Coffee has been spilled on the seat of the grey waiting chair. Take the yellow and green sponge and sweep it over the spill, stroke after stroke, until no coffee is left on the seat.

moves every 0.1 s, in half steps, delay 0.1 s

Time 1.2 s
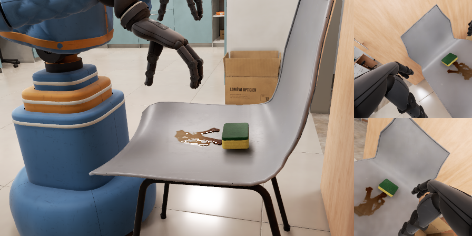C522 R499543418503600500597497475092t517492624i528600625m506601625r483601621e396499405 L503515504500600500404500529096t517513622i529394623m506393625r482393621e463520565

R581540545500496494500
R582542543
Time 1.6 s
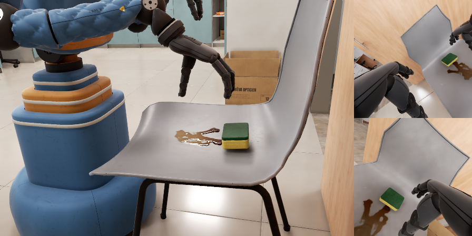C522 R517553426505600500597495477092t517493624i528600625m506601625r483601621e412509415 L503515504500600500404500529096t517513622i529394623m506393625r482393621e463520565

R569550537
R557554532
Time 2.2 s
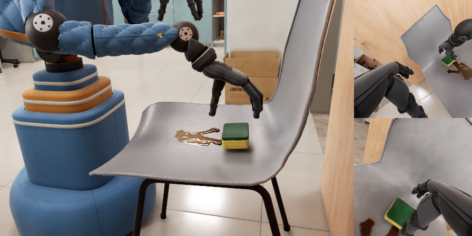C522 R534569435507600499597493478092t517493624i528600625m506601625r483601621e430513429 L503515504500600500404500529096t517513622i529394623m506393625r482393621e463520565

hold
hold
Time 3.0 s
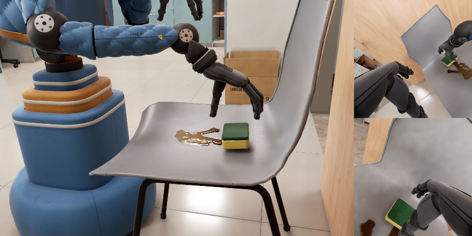C522 R534569435507600499597493478092t517493624i528600625m506601625r483601621e430514430 L503515504500600500404500529096t517513622i529394623m506393625r482393621e463520565

R501512501t500505500i500495500m500495500r500495500
R501526501
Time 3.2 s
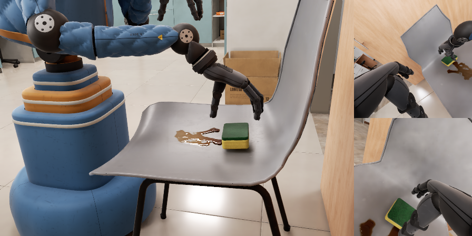C522 R535570435507600499597493478091t517493624i528600625m506601625r483600621e430514430 L503515504500600500404500529096t517513622i529394623m506393625r482393621e463520565

R501538501t500502500i500499500m500499500
R501542501500500500500t500510501i500496501m500497500
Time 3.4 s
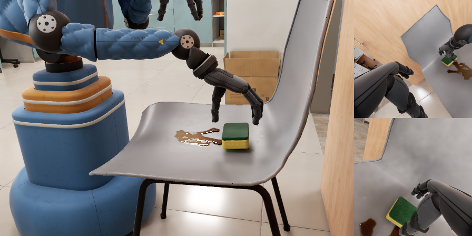C522 R535574435507600499597493478083t517497624i528596625m506597625r483596621e431514431 L503515504500600500404500529096t517513622i529394623m506393625r482393621e463520565

R501538501t500501500i500499500m500499500
R501530501
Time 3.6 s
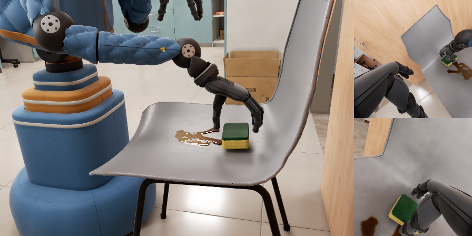C522 R535579435507600500597493478078t517501624i528595625m506596625r483596621e432514432 L503515504500600500404500529096t517513622i529394623m506393625r482393621e463520565

R500514503
R499502501
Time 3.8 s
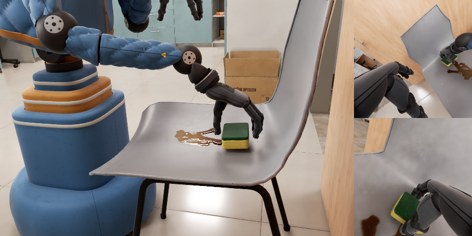C522 R536582435507600500597493478080t517499624i528595625m506596625r483596621e433514434 L503515504500600500404500529096t517513622i529394623m506393625r482393621e463520565

hold
hold
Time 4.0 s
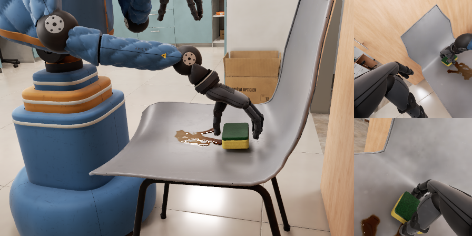C522 R535582435507600500597493478080t517499624i528595625m506596625r483596621e433514434 L503515504500600500404500529096t517513622i529394623m506393625r482393621e463520565

Rt500502500i500498500m500497500r500497500
Rt500508500i499492500m500492500r501492500
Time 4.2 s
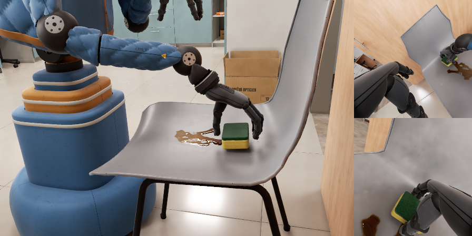C522 R535582435507600500597493478080t517499624i528595625m506596625r483596621e433514434 L503515504500600500404500529096t517513622i529394623m506393625r482393621e463520565

Rt500511500i499489500m500488500r501488500
Rt500511500i499489500m500488500r501488500
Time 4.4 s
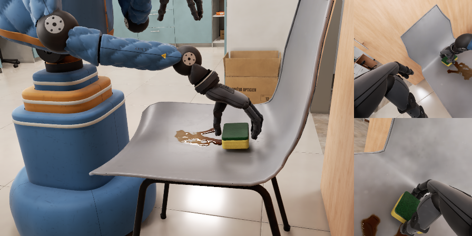C522 R535582435507600500597493478070t517503624i527590625m506590625r484590621e433514434 L503515504500600500404500529096t517513622i529394623m506393625r482393621e463520565

Rt499500500i500501500m500499500r500495500
Rt500511500i500495500m500498500r500496500
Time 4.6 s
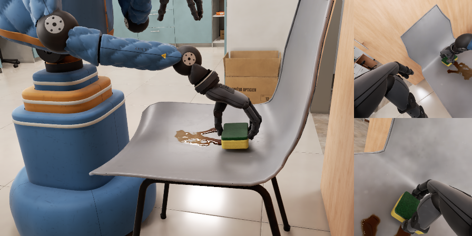C522 R535582435507600500597493478059t517508624i527584625m506584625r484583621e433514434 L503515504500600500404500529096t517513622i529394623m506393625r482393621e463520565

Rt501523497i499488499m500494499r500496500
Rt502531495i499483498m500491499
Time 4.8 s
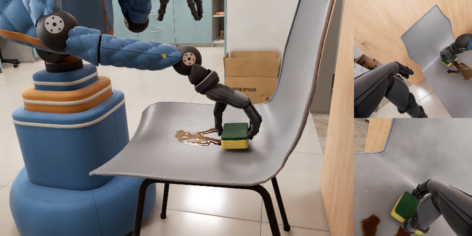C522 R535582435507600500597493478057t517511624i527583625m506584625r484582621e433514434 L503515504500600500404500529096t517513622i529394623m506393625r482393621e463520565

Rt502528494i499483497m500489498r501494500
Rt501518496i499487498m500490499r501491500
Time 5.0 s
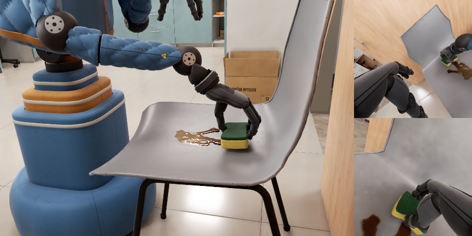C522 R535582435507600500597493478038t518523623i526576624m506580624r484581621e433514434 L503515504500600500404500529096t517513622i529394623m506393625r482393621e463520565

Rt500509498i499491499r501490500
Rt500504500i500494500r501491500
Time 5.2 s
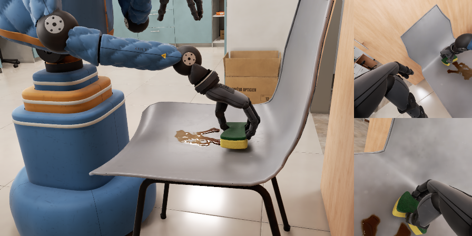C522 R535582435507600500597493478031t518527622i526573624m506575624r485576622e433514434 L503515504500600500404500529096t517513622i529394623m506393625r482393621e463520565

Rt500502500i500496500m500496500r501492499
Rt500502500
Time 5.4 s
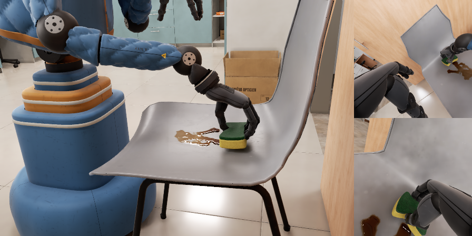C522 R536582435507600500597493478034t518523623i526573624m506574624r485573622e433514434 L503515504500600500404500529096t517513622i529394623m506393625r482393621e463520565

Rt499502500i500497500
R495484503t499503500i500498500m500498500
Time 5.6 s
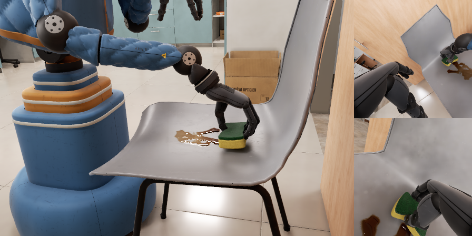C522 R536582435507600500597493478037t518520624i526573625m506573624r485571621e433514434 L503515504500600500404500529096t517513622i529394623m506393625r482393621e463520565

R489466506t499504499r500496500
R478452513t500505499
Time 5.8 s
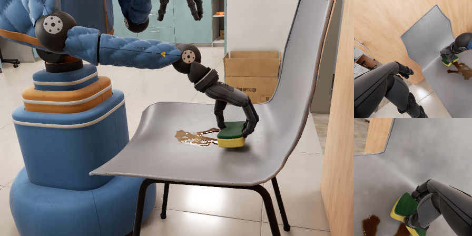C522 R535580435507600500597493478040t517517624i526573625m506573625r485570621e433514434 L503515504500600500404500529096t517513622i529394623m506393625r482393621e463520565

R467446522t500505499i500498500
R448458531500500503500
